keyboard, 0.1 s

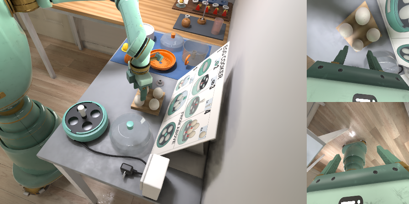R -495 561 181, 0 100 0, -75 0 -67, 110. L -16 568 497, 0 100 1, 43 1 -90, 57. Base. Camera 1517, 5 78 62, 100 -7 0

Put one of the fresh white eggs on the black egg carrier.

L> f4
